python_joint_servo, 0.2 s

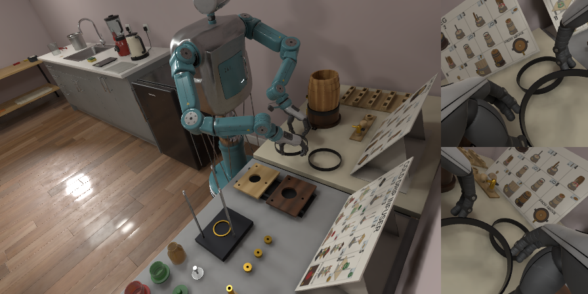R joints 45 38 -48 82 59 -51 7, 555 -196 824, -8 18 -98, 91 41 0, 64, tips 11 5 124, 23 85 125, 6 84 125. L joints 75 1 -105 78 31 -71 115, 512 -63 823, 5 -19 -98, -97 -25 0, 32, tips 9 -26 122, 23 -74 125, 6 -71 123. Torso joints 325. Base. Camera 983 -973 1575, -60 53 -60, 76 62 -21
right.servo_j([0.778, 0.658, -0.839, 1.437, 1.026, -0.883, 0.121])
right.gripper.move(0.064)
right.move_thumb(0.011, 0.005, 0.124)
right.move_index(0.023, 0.085, 0.125)
right.move_middle(0.006, 0.084, 0.125)
left.servo_j([1.315, 0.019, -1.835, 1.369, 0.533, -1.246, 2.011])
left.gripper.move(0.032)
left.move_thumb(0.009, -0.026, 0.122)
left.move_index(0.023, -0.074, 0.125)
left.move_middle(0.006, -0.071, 0.123)
torso.move(0.325)
base.move(0.000, 0.000, 0.000)

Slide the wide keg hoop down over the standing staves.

right.servo_j([0.835, 0.673, -0.825, 1.567, 0.995, -1.001, 0.254])
right.gripper.move(0.022)
right.move_thumb(0.017, 0.040, 0.119)
right.move_index(0.022, 0.068, 0.124)
right.move_middle(0.006, 0.068, 0.122)
left.servo_j([1.405, 0.076, -1.779, 1.504, 0.604, -1.321, 1.982])
left.gripper.move(0.029)
left.move_thumb(0.015, -0.025, 0.123)
left.move_index(0.023, -0.070, 0.125)
left.move_middle(0.006, -0.071, 0.124)
